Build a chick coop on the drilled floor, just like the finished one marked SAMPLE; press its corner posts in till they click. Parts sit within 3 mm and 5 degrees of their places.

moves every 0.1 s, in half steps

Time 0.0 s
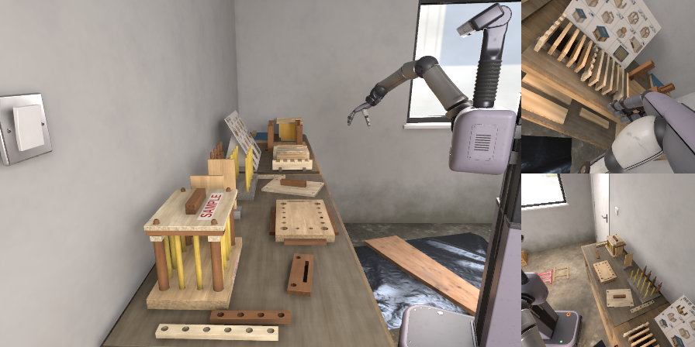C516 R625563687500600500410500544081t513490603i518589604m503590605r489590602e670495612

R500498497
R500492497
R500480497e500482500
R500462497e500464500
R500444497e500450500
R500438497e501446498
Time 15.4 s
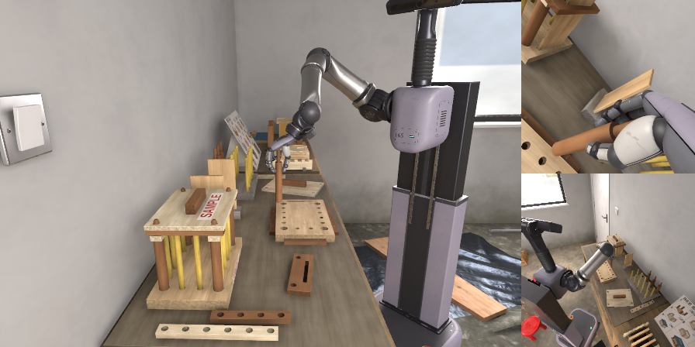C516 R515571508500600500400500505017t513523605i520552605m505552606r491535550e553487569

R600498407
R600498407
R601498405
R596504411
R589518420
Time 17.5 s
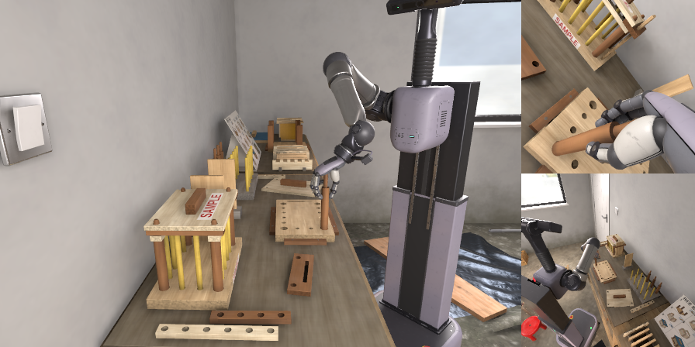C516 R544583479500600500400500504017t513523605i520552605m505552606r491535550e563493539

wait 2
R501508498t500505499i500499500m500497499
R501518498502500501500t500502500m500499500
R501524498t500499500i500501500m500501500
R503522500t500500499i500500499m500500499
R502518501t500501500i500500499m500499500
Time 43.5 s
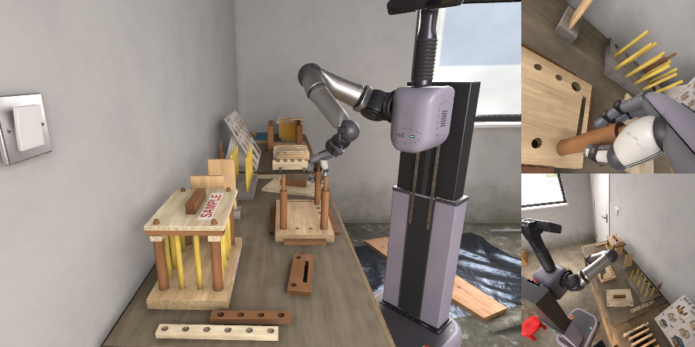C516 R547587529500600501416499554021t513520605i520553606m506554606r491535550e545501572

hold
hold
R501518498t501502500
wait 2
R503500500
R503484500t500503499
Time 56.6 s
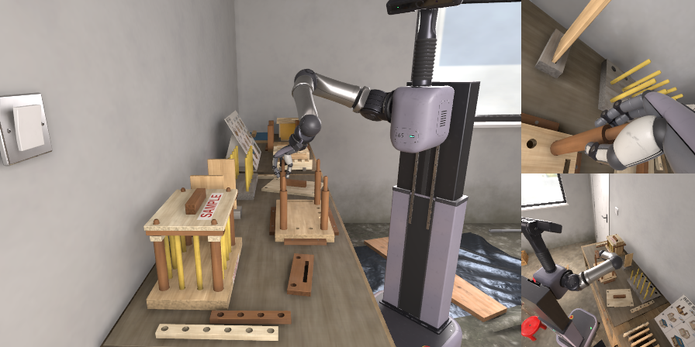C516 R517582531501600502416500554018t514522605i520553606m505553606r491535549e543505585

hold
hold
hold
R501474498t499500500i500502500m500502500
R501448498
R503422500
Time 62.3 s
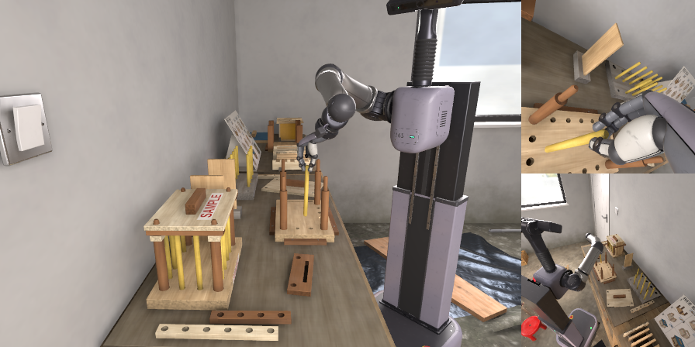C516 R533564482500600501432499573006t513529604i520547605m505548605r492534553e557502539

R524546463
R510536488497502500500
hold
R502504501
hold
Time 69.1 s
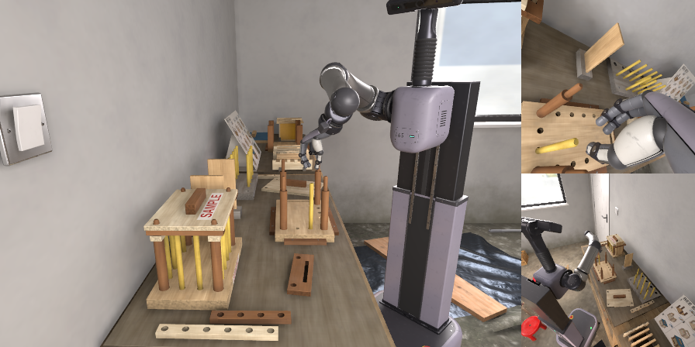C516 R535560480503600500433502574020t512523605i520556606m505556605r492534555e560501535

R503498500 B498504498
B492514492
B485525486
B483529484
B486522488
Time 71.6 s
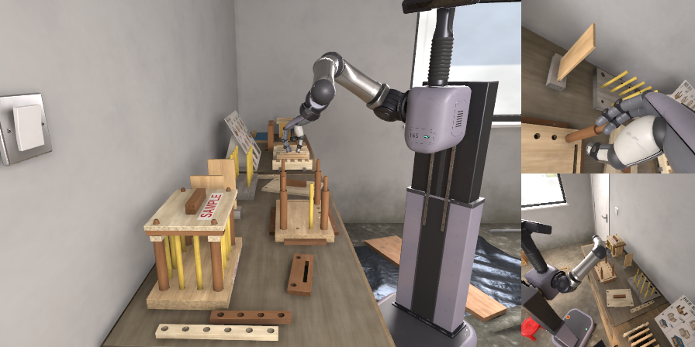C516 R525555512502600500423502564020t512523605i520556606m505556605r492534555e563491567

R434510618500480503500
R436510616500480503500
R434510615500480500500
R434510615500480500500
R434508615502480501500
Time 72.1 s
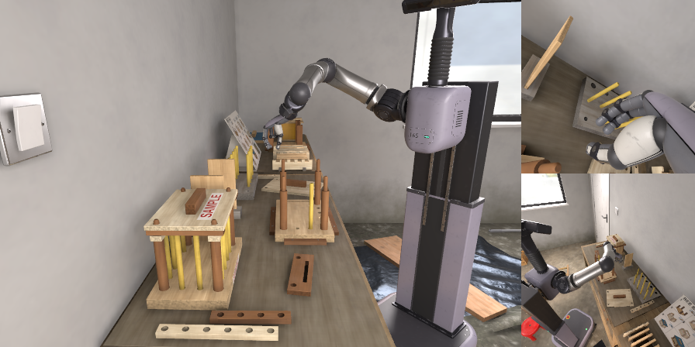C516 R508558539502600500414501550020t512523605i520556606m505556605r492534555e562495591

R436508616500480503500
R436510616500480503500
R434510615500480503500
R434510615500480503500
R434512612500482503500
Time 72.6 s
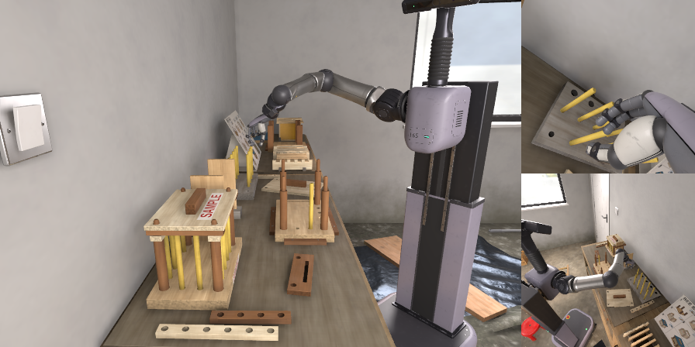C516 R493560565500600500407500537020t512523605i520556606m505556605r492534555e566505610

R444528597500484503500
R457546579502490501500
R476556547502494501500
R488558524
R498552506
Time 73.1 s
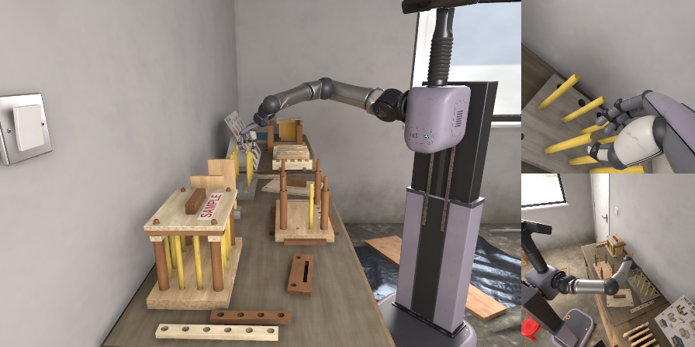C516 R485571578500600500405500531020t512523605i520556606m505556605r492534555e568514617

R500544500500500500500
R501528498
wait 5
R503498497
hold
hold
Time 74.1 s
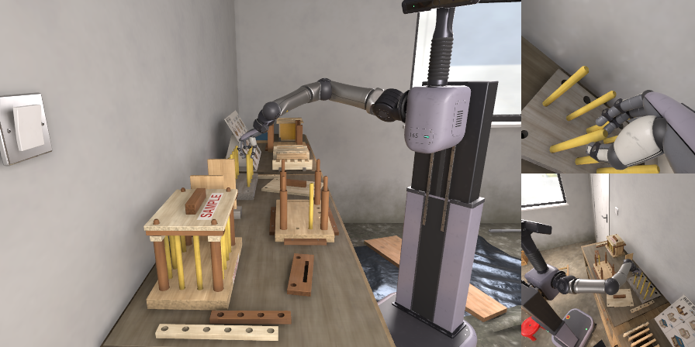C516 R485575578500600500405500531020t512523605i520556606m505556605r492534555e567514616

hold
Rt500505500i500494500m500495500
Rt500506500
Ri499493500m500494500
Rt500505500i499493500m500494500
Rt500505500i500493500m500494500
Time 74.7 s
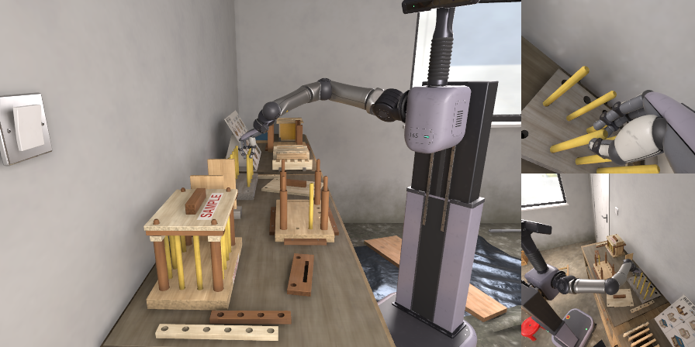C516 R485575577500600500405500531008t512529605i520549606m505549606r492534555e567514616

Rt500502500i500493499m500494500
Rt501504499i500497499m500499499
Rm500499498r500500499
R501496498i499500499r500500498
R501476498
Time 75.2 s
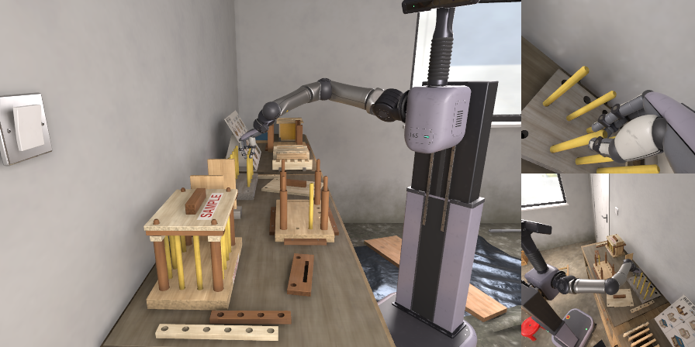C516 R485575578500600500405500531006t513529605i521546606m505548606r492534555e567514616

R503454497
R505432488
R509426474e501484496
R515440442
R523462412
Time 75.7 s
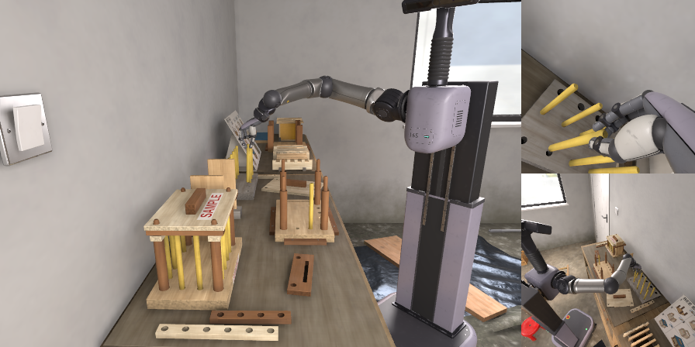C516 R486563574500600500405500531006t513529605i520547606m505548605r492534553e567511615

R528482387
R529492376
R532498372
R533500371
R538500372
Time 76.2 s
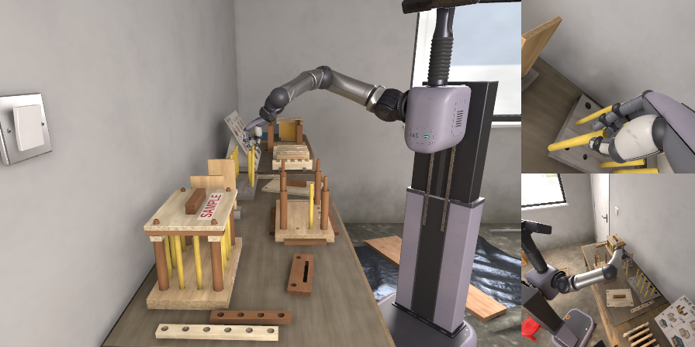C516 R492561548500600500405500531006t513529605i520547606m505548605r492534553e562502599

R542498373
R551498378
R561498384
R573498392
R584498398
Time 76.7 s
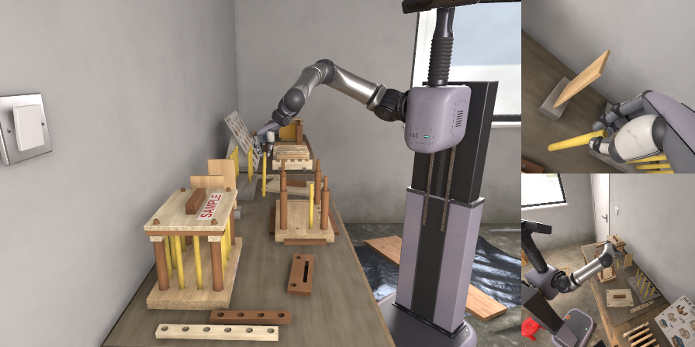C516 R504562522500600500405500531006t513529605i520547606m505548605r492534553e560496580

R593498406
R601498412
R605498419
R608498422
R609498424
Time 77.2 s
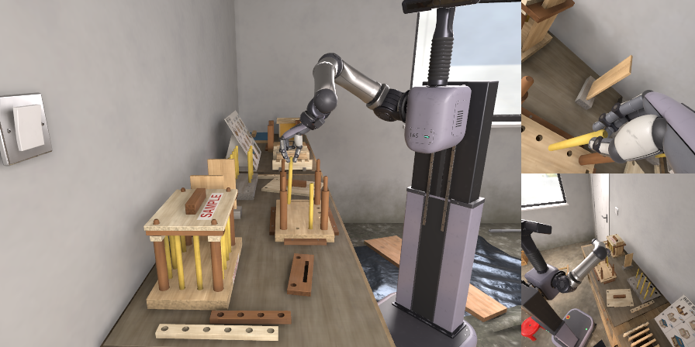C516 R525561503500600500405500531006t513529605i520547606m505548605r492534553e563492566

R607500423
R598512431
R583526442
R556540461
R531546479
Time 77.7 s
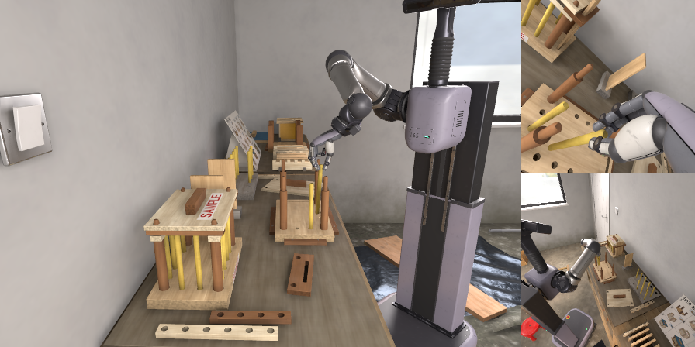C516 R544565490499600500405499531006t513529605i520547606m505548605r492534553e567491552

R512534492
hold
hold
hold
hold
hold
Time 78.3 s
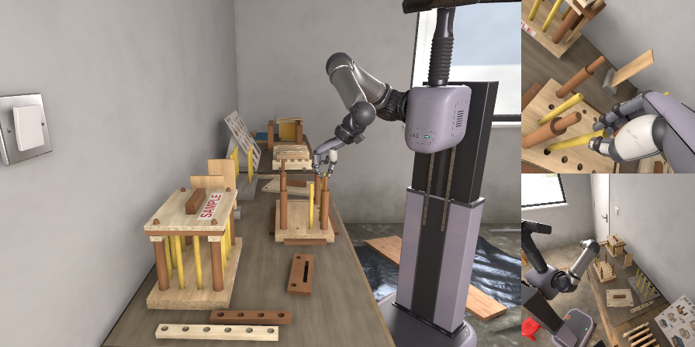C516 R545570489500600500405500531006t513529605i520547606m505548605r492534553e567493550

R502500501498500496500
R502500501496500492500
hold
R502500501
hold
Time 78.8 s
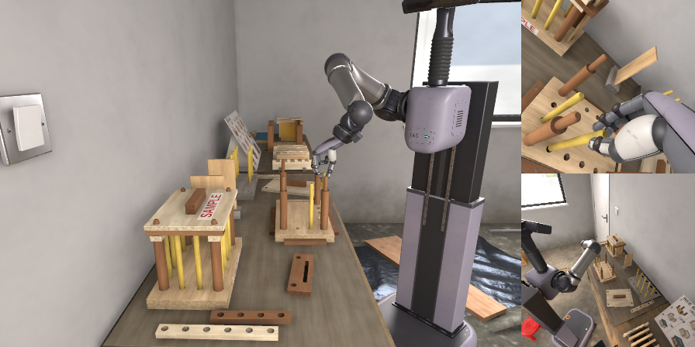C516 R545570489503600498405504531006t513529605i520547606m505548605r492534553e566493551

hold
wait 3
R503498503
hold
hold
hold
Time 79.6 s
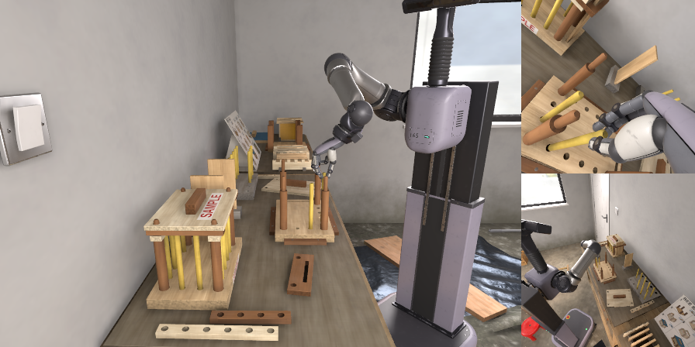C516 R545570489504600499405504531006t513529605i520547606m505548605r492534553e566493552

R501500498
hold
R501500498501500498500
R503498497
R503500497
R503506497
R501514498
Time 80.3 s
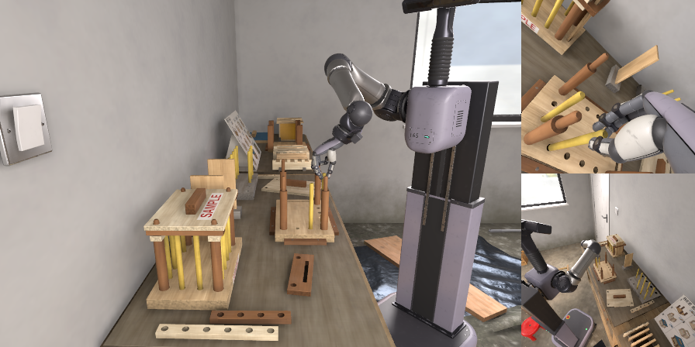C516 R545571489504600499405504531006t513529605i520547606m505548605r492534553e566494551

R503520500
R503520500
R503518500
R503514500
hold
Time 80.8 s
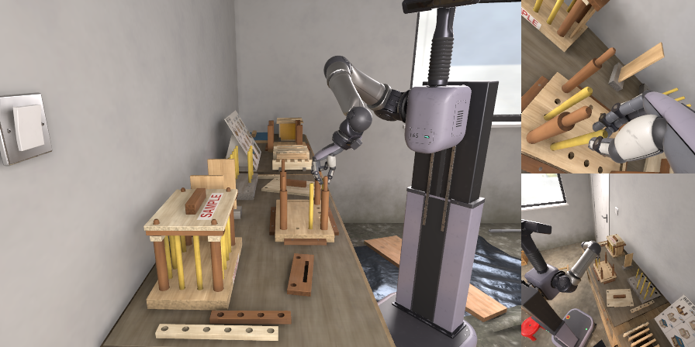C516 R545574489504600499405504531006t513529605i520547606m505548605r492534553e565496550

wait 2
Rt500503499m500499500r500500499
Rt500501500i500499500m500499500
Rt500499500i500501500m500501500r500500501
Rt500498500i500502500m500502500r500500501
Rt500497500i500504500m500504500
Rt500496500i500505500m500505500
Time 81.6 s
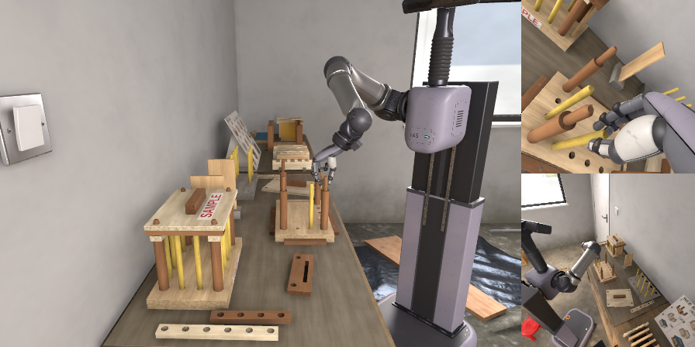C516 R545575489504600499405504531010t513527605i520549606m506550605r492534554e565496549

Ri500506500r500500501
Ri500504500m500502500
Rt500500499r500500501
Rr500500501
Ri500499500
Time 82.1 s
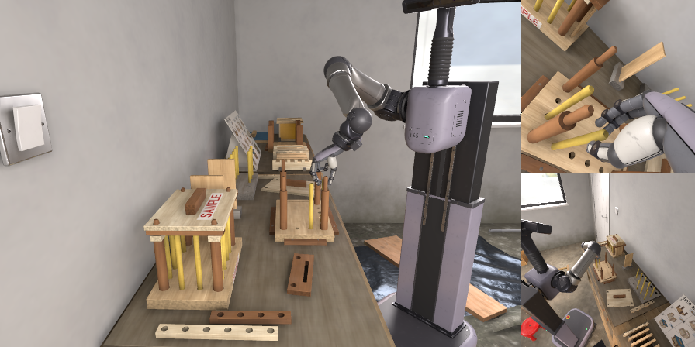C516 R545575489504600499405504531017t513525604i520554606m506554605r492534555e565496549

hold
hold
hold
R500486500t500498501i500502500m500502500
R502474501
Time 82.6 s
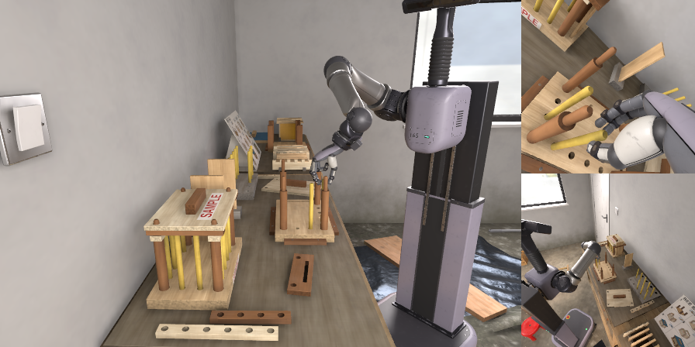C516 R545574489504600499405504531018t513524605i520554606m506555605r492534555e565496550

R502458501t500499500
R500446506
R490428521500502500500
R478420542
R460434571502506501500e492478580
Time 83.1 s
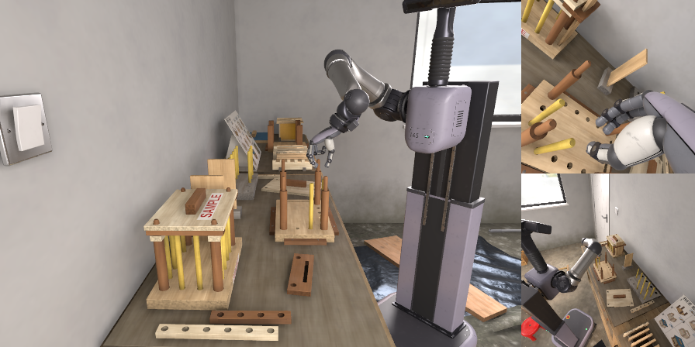C516 R543561493504600499405504531019t513524604i520555606m506556605r492534555e566490556

R448460595502508501500
R440484611502508501500
R436496616502508501500
R436502619502508501500
R437504617502510501500
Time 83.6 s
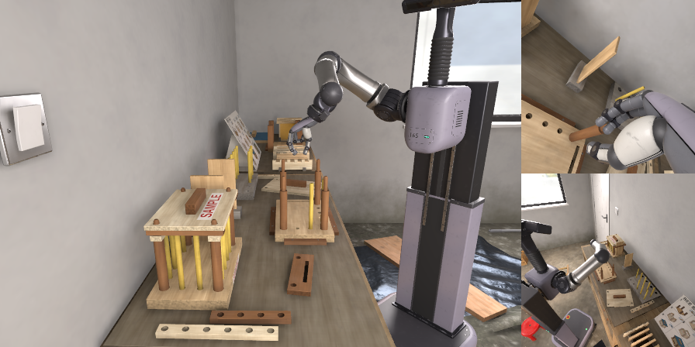C516 R529558517503600499407503537019t513524604i520555606m506556605r492534555e564490578

R437504617502510501500
R436504616500510503500
R436504616500508503500
R436506616500508503500
R436506616503508503500
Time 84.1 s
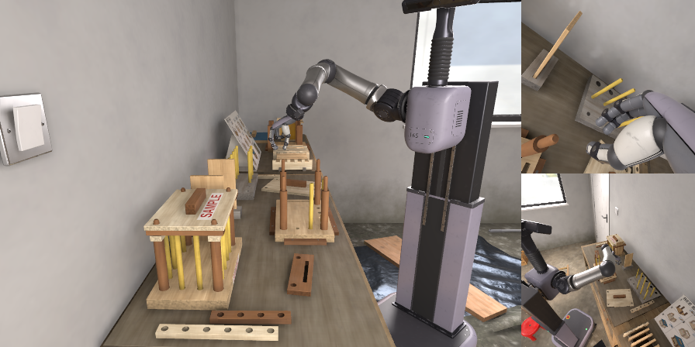C516 R514559543502600499410503543019t513524604i520555606m506556605r492534555e565496599

R436504616503510503500
R436504616503510503500
R434504618502510501500e517554564
R434504618502508501500
R434504618502508501500
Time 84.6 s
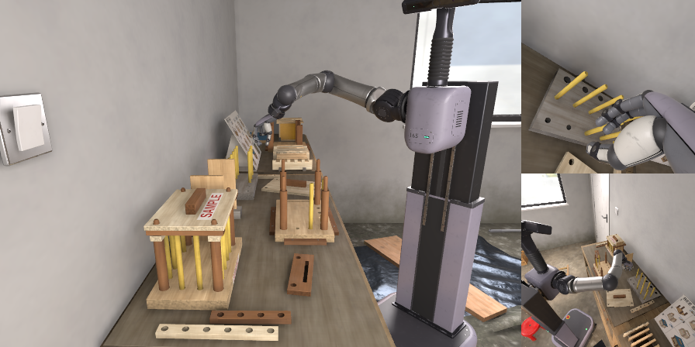C516 R499561568501600499413502549019t513524604i520555606m506556605r492534555e568507614

R436504616503510503500
R438508613502510504500
R446522598
R457542579502504501500
R474554549
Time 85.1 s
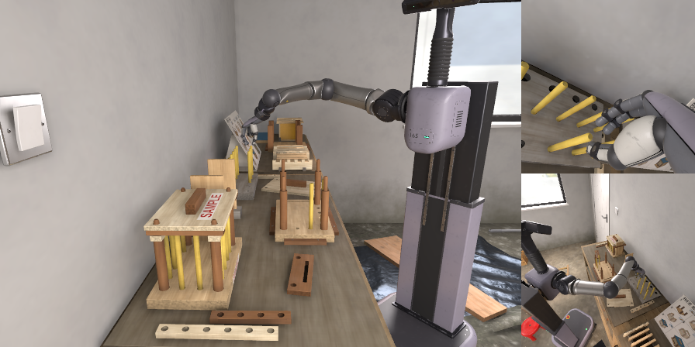C516 R487566590500600500416500554019t513524604i520555606m506556605r492534555e570515620

R489556522
R498552506
R500544500
R501528498
hold
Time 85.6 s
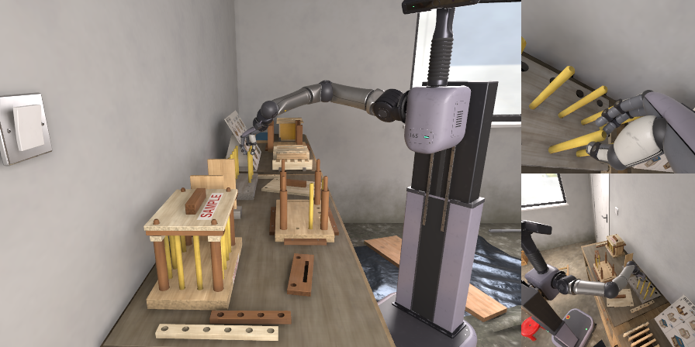C516 R486575592500600500416500554019t513524604i520555606m506556605r492534555e569517619

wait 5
R503498497
hold
hold
R501498498
hold
hold
Rt500505500i500493499m500495500
hold
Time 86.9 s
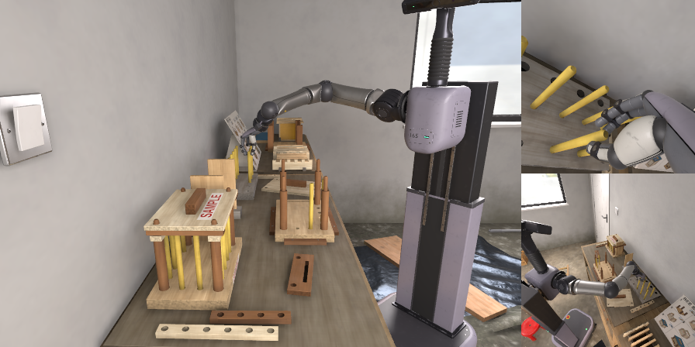C516 R486576591500600500416500554015t513525604i520552606m506554606r492534555e569517619

Ri500493500m500494500
Rt500504500i500495500m500494500
Rt500504500i500495500m500494500
Rt500501500i499494500m500496500
Rt500503499i499499499m500499499
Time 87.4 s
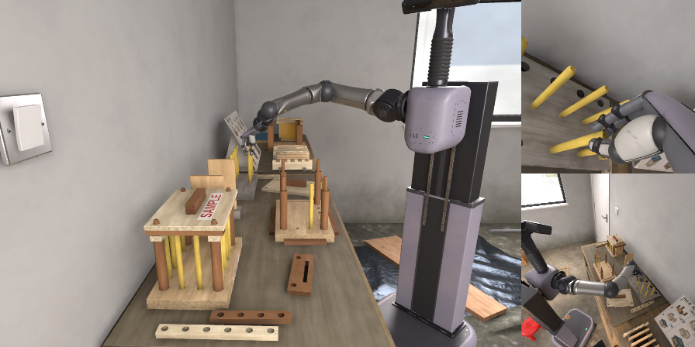C516 R486575591500600500416500554006t513528605i520545606m506548606r492534555e569517619

Rt500503499r500500499
R501486498r500500498
R501464498
R505440491
R508426481500502500500
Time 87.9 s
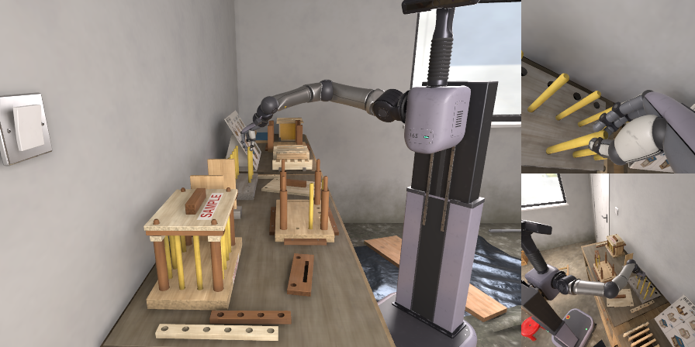C516 R486569591500600500416500554007t513529605i520547605m506549606r492534553e570516619

R518432455
R528452421500504500500
R537474395500506500500
R543490379500508500500
R546496371500510500500
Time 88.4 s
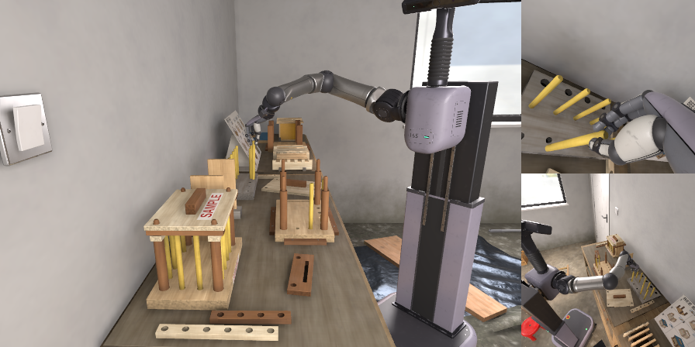C516 R492561572500600500418500557007t513529605i520547605m506549606r492534553e567507612

R547498370500510500500
R546498369500510500500
R546498369500508500500
R546498369500508500500e476478404
R546500371498508499500e482482401
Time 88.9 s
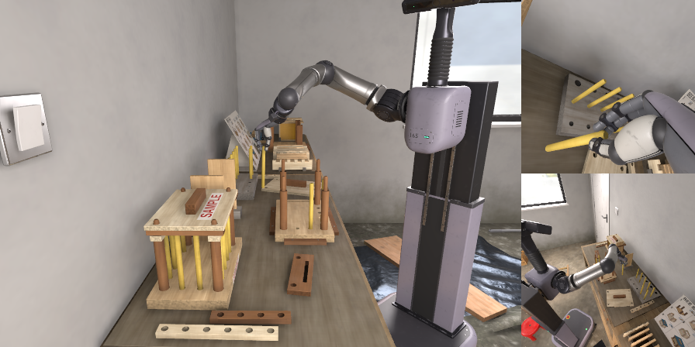C516 R502561544499600501422499563007t513529605i520547605m506549606r492534553e562498592

R546500371498510499500e486488396
R546498371498510499500
R547498370500510500500
R547498370499508502500
R547498370499508502500
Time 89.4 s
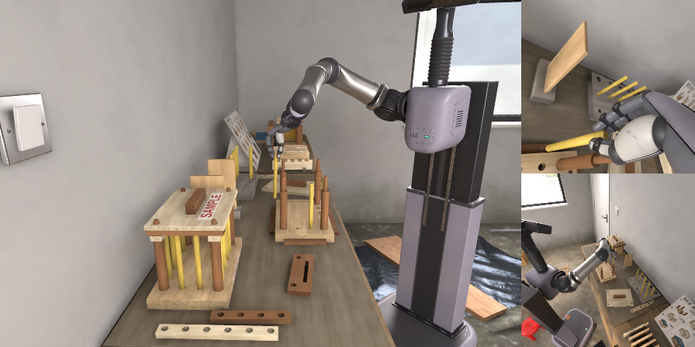C516 R511561519500600501427499568007t513529605i520547605m506549606r492534553e560496568

R546498371499508502500
R548498373500510500500
R547498370500510500500
R547504377500508500500
R542516389499506502500
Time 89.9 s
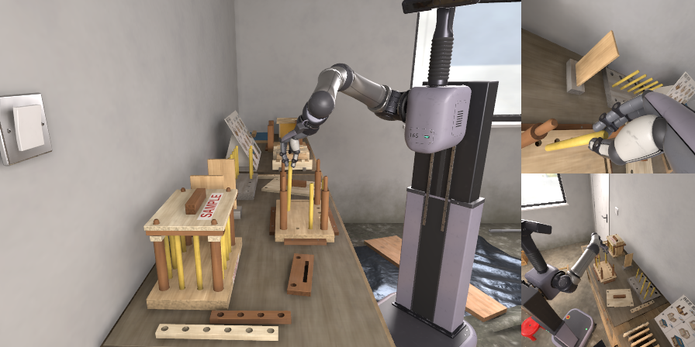C516 R521562489500600501432499573007t513529605i520547605m506549606r492534553e566502542

R533532415
R520544449
R511542478
R505526494
R503510500
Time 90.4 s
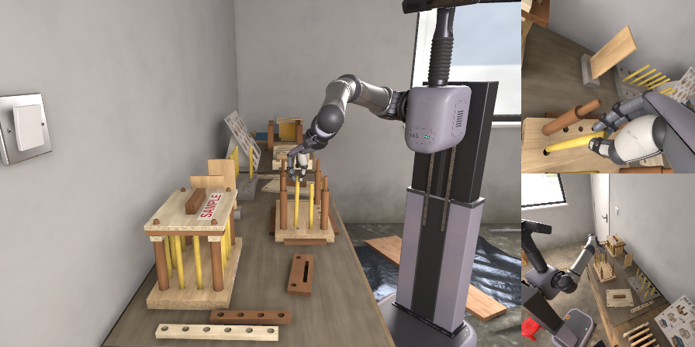C516 R525570480499600500433499574007t513529605i520547605m506549606r492534553e570510531

hold
hold
hold
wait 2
R503498503
hold
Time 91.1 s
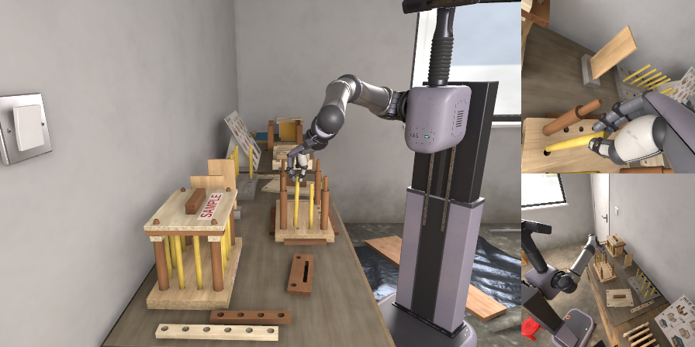C516 R525570480499600500433499574007t513529605i520547605m506549606r492534553e570511531

hold
hold
R501500498501500496500
R501502498502500491500
R501502498502500491500
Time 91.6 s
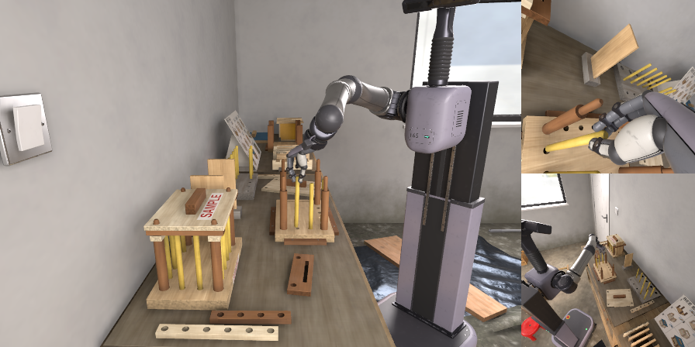C516 R524570480502600501433501574007t513529605i520547605m506549606r492534553e570511530

hold
hold
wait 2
R501498498
R501502498
R503510500
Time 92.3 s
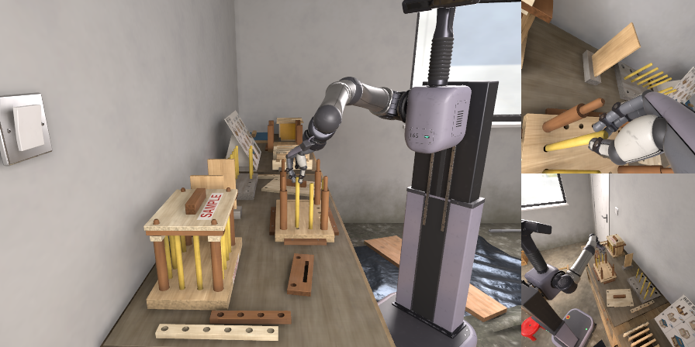C516 R524570480504600501433502574007t513529605i520547605m506549606r492534553e571513530

R503516500
R503520500
R503520500
R503516500
R503510500
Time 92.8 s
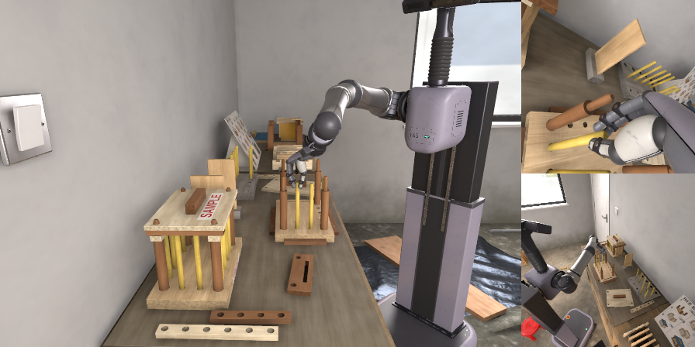C516 R524575480504600501433502574007t513529605i520547605m506549606r492534553e570515529

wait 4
Rt500502499
Rt500501500i500499500m500499500
Rt500499500i500501500m500501500
R502498501t500498500i500503500m500503500
Rt500496500i500504500m500504500
Rt500496500i500504500m500504500
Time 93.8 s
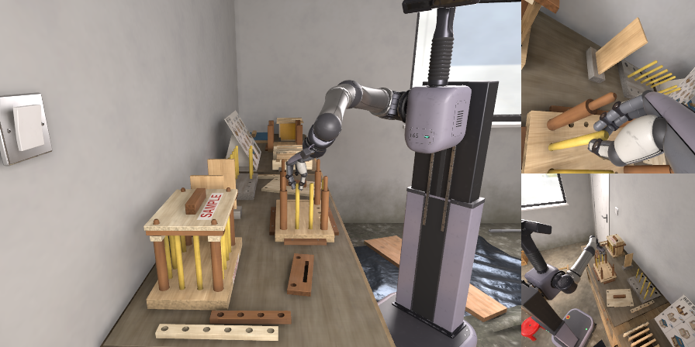C516 R524575480504600501433502574011t512527605i520549605m506551606r492534553e570515529

Rt500498500i500504500m500503500r500500501
Ri500503500
Rr500500502
hold
Ri500501500
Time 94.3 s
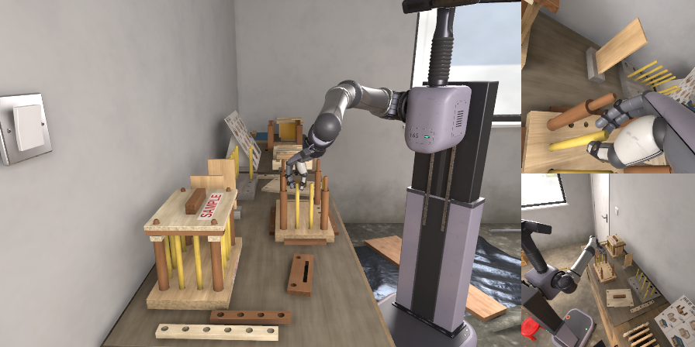C516 R524575480504600501433502574016t512524605i520553605m506554606r492534555e570515529

hold
hold
hold
hold
hold
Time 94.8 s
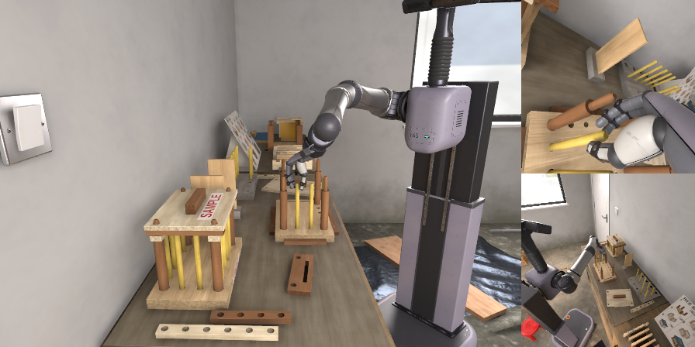C516 R524575480504600501433502574017t512524605i520554605m506554606r492534555e570515529

R504488501t500499500i500502500m500502499
R504474501
R503458503
R501448508t500499500
R494446532
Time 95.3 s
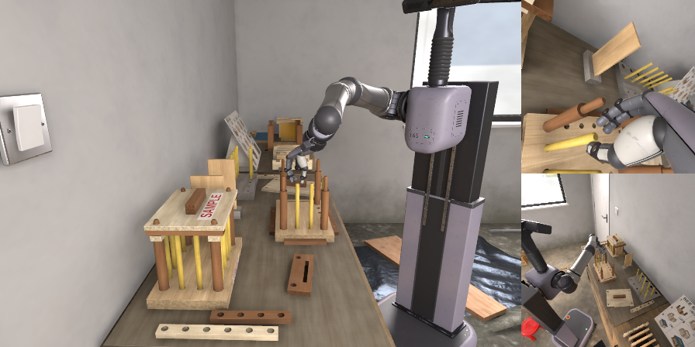C516 R524570480504600501433502574020t512524605i520555605m506556605r492534555e570512530

R484450560
R475464591
R468480615
R466492626
R465496631502502501500
